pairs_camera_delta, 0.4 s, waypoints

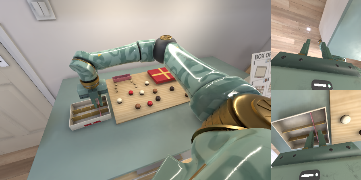R -177 67 503, 0 75 66, 94 -23 27, 15. L -443 214 271, 0 74 67, 94 -23 25, 38. Base. Head -46 42. Camera 1239, 0 -75 -67

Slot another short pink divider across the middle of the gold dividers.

R: position x=+17 y=-48 z=+16 rotation rx=+0.0 ry=+13.5 rz=+12.0 | L: position x=+0 y=+0 z=+0 | base forward=+0 left=+0 turn_left=+0.0 | head pan=+0.1 tilt=+0.0
